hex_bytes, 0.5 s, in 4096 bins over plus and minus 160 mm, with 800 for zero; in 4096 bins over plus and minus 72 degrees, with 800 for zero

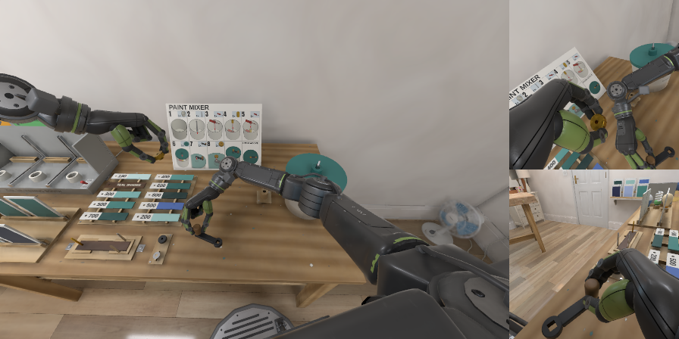R -177 536 259, -1 72 -70, -97 -19 -18, 14, tips 16 33 123, 24 62 125, 7 63 124, -10 41 57, -22 41 51. L -240 285 333, 39 92 -10, -53 13 -84, 21, tips 17 -29 124, 24 -65 125, 7 -65 125, -10 -43 56, -22 -42 51. Base. Camera 619, 0 72 70, 100 0 0

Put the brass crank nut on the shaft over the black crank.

881827775800800800FFF8067F280D80080080080080080080080F7F67F98107FA800800800800800800F15800800800800800800800800800800800800800800800800800800
